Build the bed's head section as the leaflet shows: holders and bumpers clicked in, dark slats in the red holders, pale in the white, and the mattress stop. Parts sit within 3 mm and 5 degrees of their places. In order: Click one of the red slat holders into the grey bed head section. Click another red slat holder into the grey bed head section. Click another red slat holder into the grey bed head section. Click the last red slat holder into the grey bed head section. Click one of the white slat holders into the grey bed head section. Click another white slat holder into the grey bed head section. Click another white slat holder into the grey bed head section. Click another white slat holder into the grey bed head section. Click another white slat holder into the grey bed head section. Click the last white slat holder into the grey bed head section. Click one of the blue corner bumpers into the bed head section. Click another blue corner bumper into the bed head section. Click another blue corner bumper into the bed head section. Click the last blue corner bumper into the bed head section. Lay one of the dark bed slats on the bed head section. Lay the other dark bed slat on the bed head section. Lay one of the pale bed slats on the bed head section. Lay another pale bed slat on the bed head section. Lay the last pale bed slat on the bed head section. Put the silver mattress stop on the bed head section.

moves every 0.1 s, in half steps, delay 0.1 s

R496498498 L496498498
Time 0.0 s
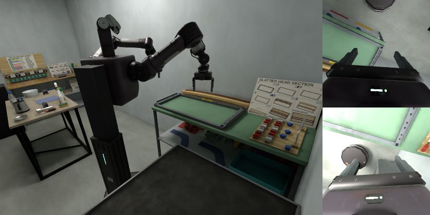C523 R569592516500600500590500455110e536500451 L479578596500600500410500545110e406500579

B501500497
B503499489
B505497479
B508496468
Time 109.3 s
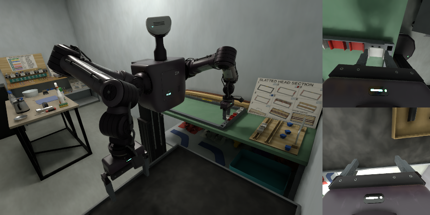C523 R471602338500600500427500432110e421511391 L608643504499600500427500432046e579530453

hold
L498502502
hold
hold
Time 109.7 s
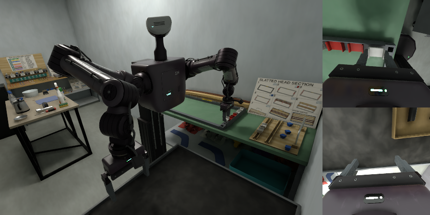C523 R471602338500600500427500432110e421511391 L608645504500600500427500432046e580531453

hold
hold
L502500504
hold
hold
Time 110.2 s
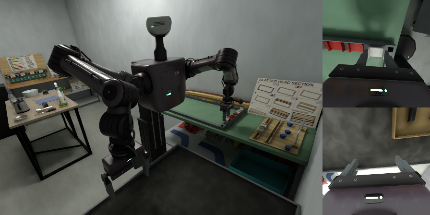C523 R471602338500600500427500432110e421511391 L609645504500600500427500432046e580531453

hold
L500510502
L500518502
L500516502
L500514504
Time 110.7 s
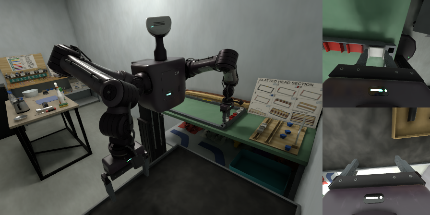C523 R471602338500600500427500432110e421511391 L608647504499600500427500432046e581533453

L500516504
L500516502
L500520502
L500524502
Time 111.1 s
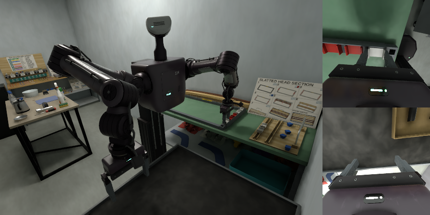C523 R470602338500600500427500432110e421510391 L609650504500600500427500432046e582535453

L500524502
hold
L500508502
L500498502
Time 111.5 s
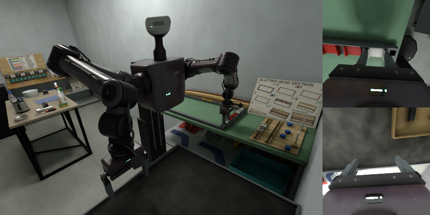C523 R470602338500600500427500432110e421510391 L609651504500600500427500432046e583536453

L500496502
hold
hold
hold
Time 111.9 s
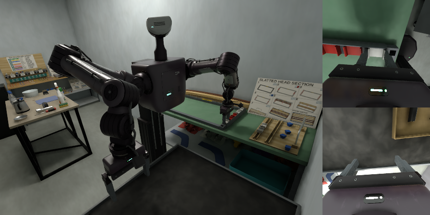C523 R471602338500600500427500432110e421511391 L609651504499600500427500432046e582536453

L500500502
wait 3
L500500502500500500511
hold
hold
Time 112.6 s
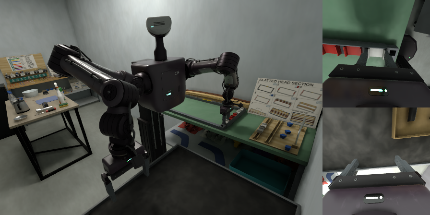C523 R471602338500600500427500432110e421511391 L609651504499600501427500432046e582536453

hold
hold
L500490504
L500478504
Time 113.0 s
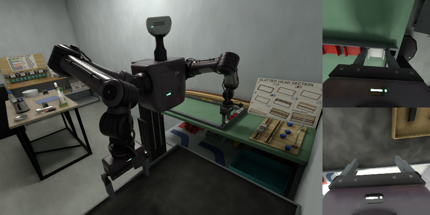C523 R471602338500600500427500432110e421511391 L609651504499600501427500432057e582536453

L502470502
L504466500500500500503
L518474497
L535486491
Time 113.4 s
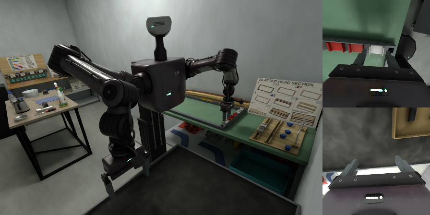C523 R470602338500600500427500432110e421511391 L610644503500600501427500432060e580531453

L557496484
L575500479
L590502473
L604500466e538502525
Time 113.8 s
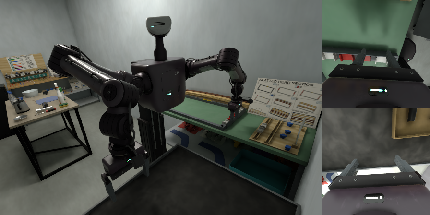C523 R471602338500600500427500432110e421511391 L623644499499600501427500432060e583531454

L610498464500498498500
L610498466
L604500468
L596500471498498500500
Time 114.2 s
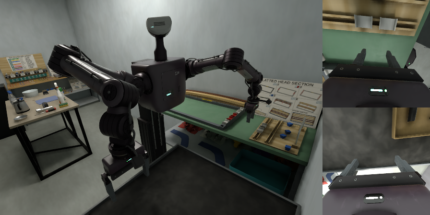C523 R471602338500600500427500432110e421511391 L648643491500600501427500431060e592532460

L580502474
L561502482
L537510489
L520518495
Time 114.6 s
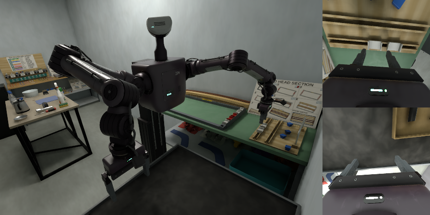C523 R471602338500600500427500432110e421511391 L664644485499600500428500430060e601536468

L506518498
L500514500
L500506502
hold
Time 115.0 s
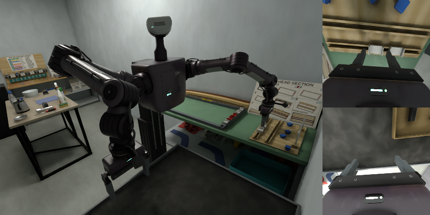C523 R471602338500600500427500432110e421511391 L666648485499600500428500430060e603539470

hold
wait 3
L498500500
hold
hold
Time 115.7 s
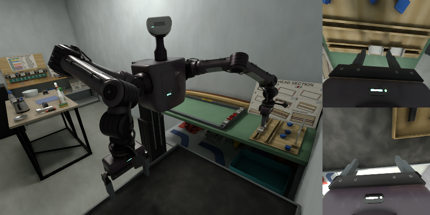C523 R471602338500600500427500432110e421511391 L666648485500600500428500431060e603539470

L498498502
hold
L498502502
L498510504
L498518504
L500520504
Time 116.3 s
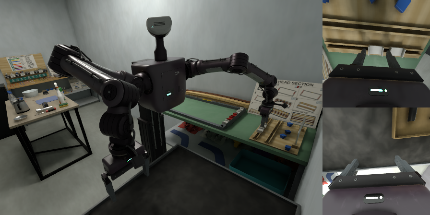C523 R471602338500600500427500432110e421511391 L665650485500600500428500430060e603540470

L500518502500500500460
L498512502500500500460
L498506502500500498460
L500500502500500498460
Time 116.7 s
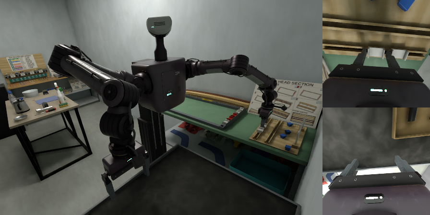C523 R471602338500600500427500432110e421511391 L666653485500600500428500431050e604543470

L500498502500500500490
L500498502500500500490
L498500502500500500490
hold
hold
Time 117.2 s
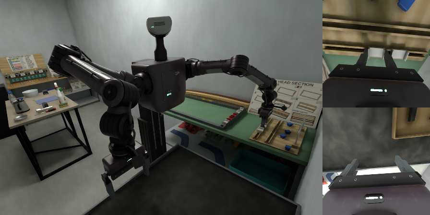C523 R471602338500600500427500432110e421511391 L666653485500600501428500431046e604543470

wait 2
L500488502
L500474502
L498456502e496468502
L494444506
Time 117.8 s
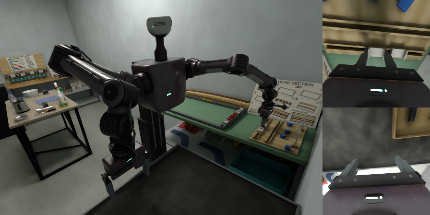C523 R471602338500600500427500432110e421511391 L666650485500600501428500431046e603539470

L485446517
L476460530
L463478549
L451492568
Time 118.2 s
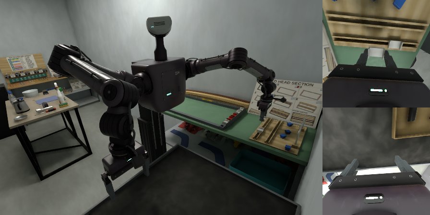C523 R471602338500600500427500432110e421511391 L663640488500600500428501431046e600533469

L438500585
L429500595
L423500600
L423500600e513500515
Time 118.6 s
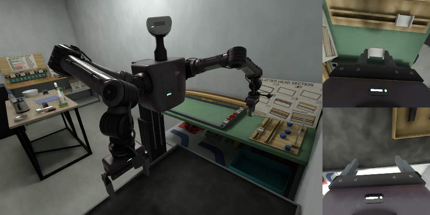C523 R471602338500600500427500432110e421511391 L650639506501600500428501431046e598532467

L425500600
L425500600
L423500602
L425500602
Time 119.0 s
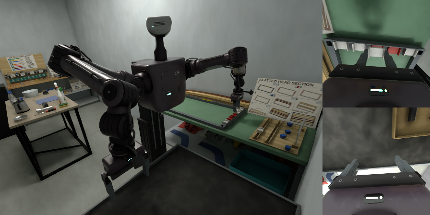C523 R471602338500600500427500432110e421511391 L633639528500600500428501431046e603533471

L425500600500502502500
L425500600e541516571
L425500600
L423500600
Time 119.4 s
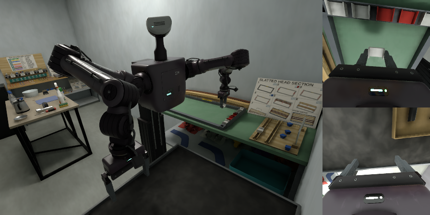C523 R471602338500600500427500432110e421511391 L616639550500600500427500431046e612537485

L423500600
L425498600e520506617
L425498600e509492624
L423500598
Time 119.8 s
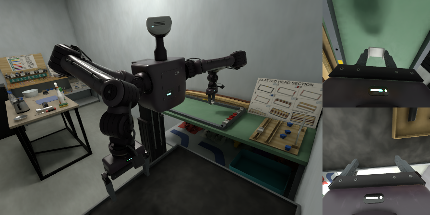C523 R471602339500600500427500432110e421511391 L597639575500600500427500431046e619540516

L423500600e490514617
L423500600e478504618
L423500598
L423500598
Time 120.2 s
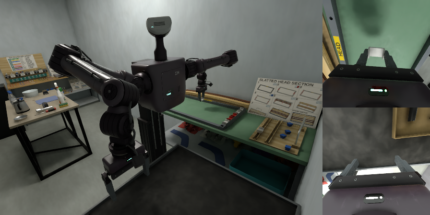C523 R471602339500600500427500432110e422511391 L582639594499600500427500431046e616542536

L423498598
L425498598
L425500600
L423500598
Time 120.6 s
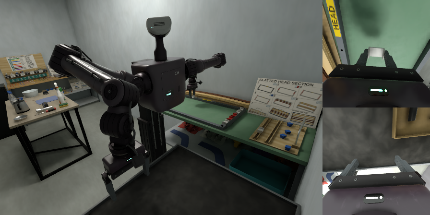C523 R471602339500600500427500432110e422511391 L566639616499600500427500431046e606548560

L423498598
L425498598502502500500
L430500589e402516565
L439502577e404500555
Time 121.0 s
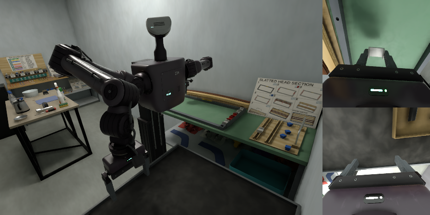C523 R471602339500600500427500432110e422511391 L549639638499600500427499432046e587555578

L454502561e417492540
L467504544e436494527
L484516525e459494515
L495522510
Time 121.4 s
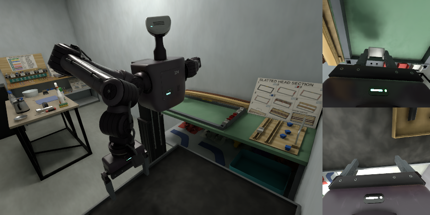C523 R470602339500600500427500432110e422511391 L538640652499600500427500432046e568555587

L498520502
L502516500
L500506500
hold
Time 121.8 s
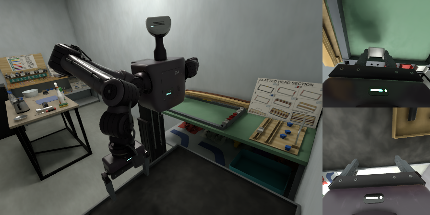C523 R471602339500600500427500432110e422510391 L537644653499600501427500432046e565555588

hold
L500500500
B499500500
B491500500
B477500500
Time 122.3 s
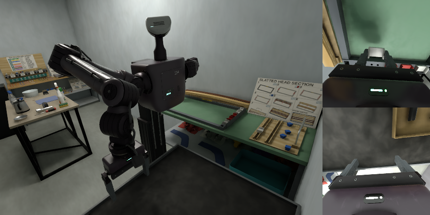C523 R471602339500600500427500432110e421510392 L537644654499600501427500432046e564555589

B464500501
B459500501
B463500501
L502498500500500498500 B476499500
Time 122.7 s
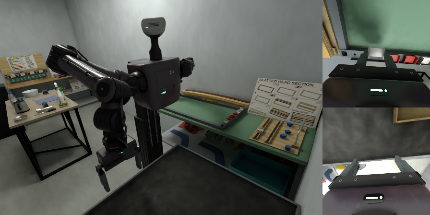C523 R461602349500600500427500432110e412510401 L527644664499600501427500432046e554556599

hold
L511492487
hold
hold
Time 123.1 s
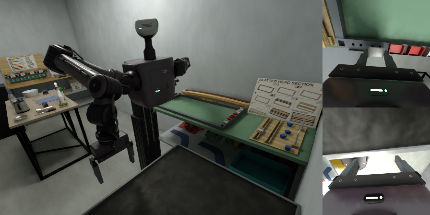C523 R458602352500600501427500432110e409510404 L524644667500600501427501432046e552555602

hold
hold
hold
hold
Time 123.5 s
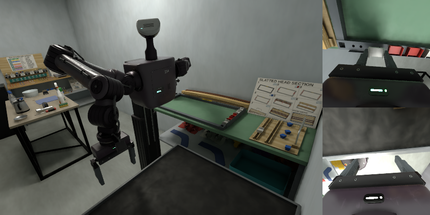C523 R457602353500600500427500432110e408510405 L523645668500600501427500432046e551555603

hold
hold
L502510500
L502522500
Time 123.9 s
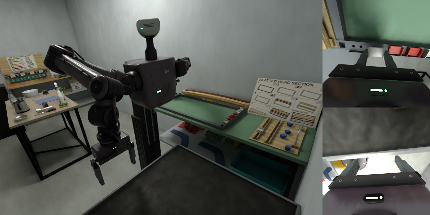C523 R457602353500600500427500432110e408510405 L524644668500600501427501432046e551556603

L502522498
L500514498
L500514500
L500516500
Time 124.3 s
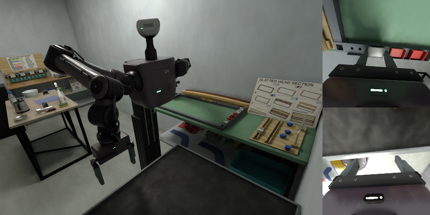C523 R457602353500600500427500432110e408510405 L524649667500600501427501432046e550557603

L502520500
L502524500
L502524500
hold
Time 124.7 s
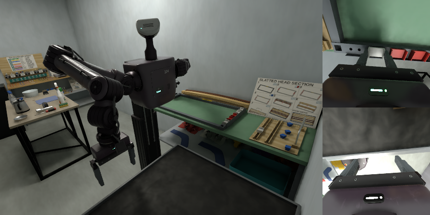C523 R457602352500600500427500432110e408510405 L524651668500600501427501432046e549558603

L502506500
L502496498
L502494498
hold
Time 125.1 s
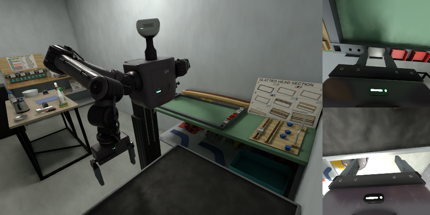C523 R457602353500600500427500432110e408511405 L524651668500600501427501432046e549558603

hold
L500498498
hold
hold
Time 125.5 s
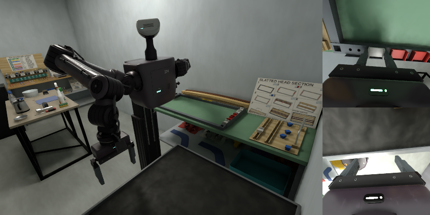C523 R457602353500600500427500432110e408510405 L524651668500600501427500432046e550558603

hold
L500498500500500500500
hold
hold
hold
L500498500500500500511
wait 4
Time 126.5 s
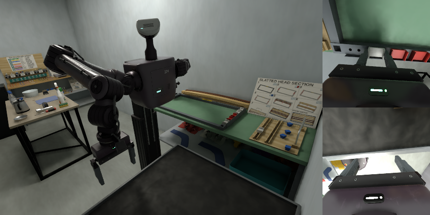C523 R457602353500600500427500432110e408510405 L524651668500600501427500432050e549558603

hold
hold
L500492498
L500480498
L502470498
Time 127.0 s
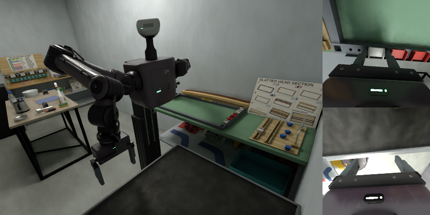C523 R457602353500600500427500432110e408510405 L524650667500600501427500432057e551557603

L506464496500500498503
L513470485
L524486468
L540496449
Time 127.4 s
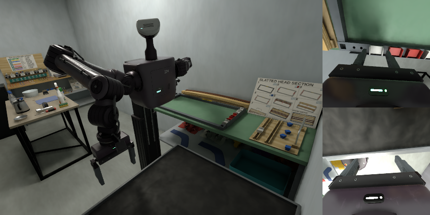C523 R457602353500600500427500432110e408510405 L525644666500600501427501432057e554555602

L555500430
L566500417
L572498409
L573498403
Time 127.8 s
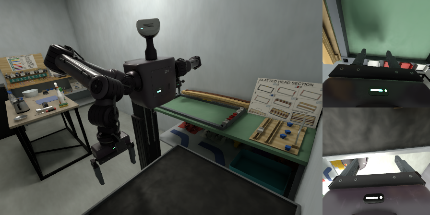C523 R457602353500600500427500432110e408510405 L537643651501600501427501432060e574553592

L575500400
L573500401498498500500
L571500401
L571500401e559488396
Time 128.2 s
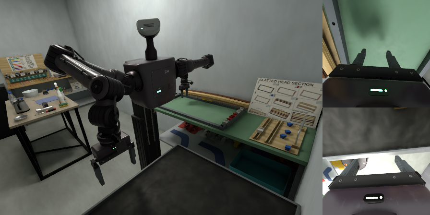C523 R458602353500600500427500432110e408510405 L554643629500600501427501432060e593550573

L571500401
L569500401
L571500399498500500500
L569500401
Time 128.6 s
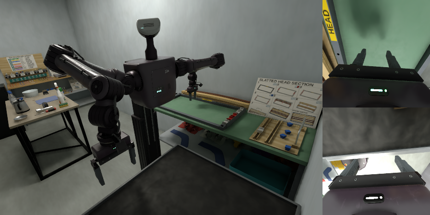C523 R458602353500600500427500432110e408510405 L570643607501600501427501431060e604546548

L569500401
L569500401
L569500399
L567500397
